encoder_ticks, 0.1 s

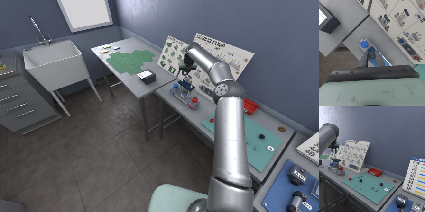R joints 2 62 46 43 -46 62 15, 808 187 218, 39 10 -92, 25 -97 0, 21. Torso joints 577. Base. Camera 9 170 729, 65 17 -74, 25 -97 0
2066,2758,2570,2534,1529,2758,2219,21,577,0,0,2048

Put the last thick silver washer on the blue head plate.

2046,2783,2558,2517,1524,2742,2225,17,577,0,0,2048
